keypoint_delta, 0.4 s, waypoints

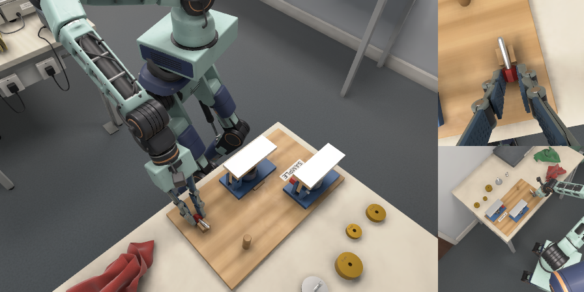R -63 740 354, 30 90 -32, -74 1 -67, 18. Camera 777, 0 79 61, 100 0 0

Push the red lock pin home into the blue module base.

R512474526475508503502508528
